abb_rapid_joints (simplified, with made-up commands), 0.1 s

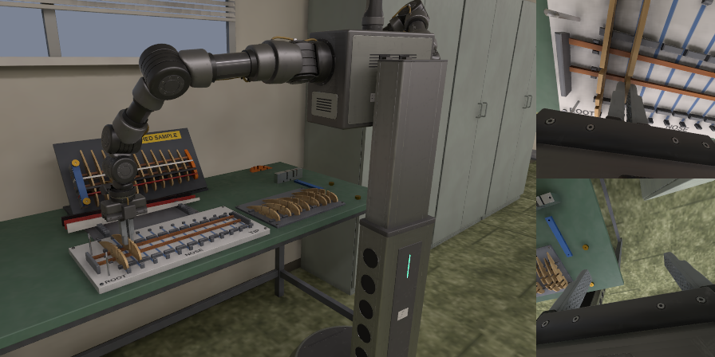R joints -49 139 31 110 -53 19 142, 492 -386 1139, 0 0 -100, 13 -99 0, 110. L joints 75 93 -128 78 -38 10 -92, 196 741 888, -1 0 -100, 14 -99 0, 5. Torso joints 882. Base. Camera -877 934 1383, 82 -50 -29, -52 -85 0
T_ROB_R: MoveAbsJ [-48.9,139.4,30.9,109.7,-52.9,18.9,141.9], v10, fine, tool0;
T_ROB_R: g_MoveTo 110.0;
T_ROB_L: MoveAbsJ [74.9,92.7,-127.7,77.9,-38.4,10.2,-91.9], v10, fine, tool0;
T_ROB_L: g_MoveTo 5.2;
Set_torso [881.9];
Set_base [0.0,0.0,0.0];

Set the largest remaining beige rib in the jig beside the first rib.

T_ROB_L: MoveAbsJ [74.6,92.4,-128.0,77.6,-37.8,10.4,-91.6], v20, fine, tool0;
T_ROB_L: g_MoveTo 0.2;
